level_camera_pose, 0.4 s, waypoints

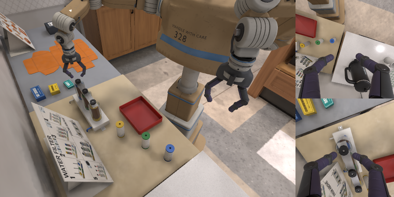R -377 678 816, 0 100 0, 96 0 27, 37, tips 0 -27 146, 0 26 146. L 248 425 394, 0 100 0, 83 0 -56, 54, tips 0 35 146, 0 -35 147. Base. Camera 888, 3 72 69, 100 -4 0
R406670454500600500596500527037t500500500i500500500 L562606349500600500583500444054t500500500i500500500 B500500500

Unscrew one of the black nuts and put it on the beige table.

R406678453500600499596500527037
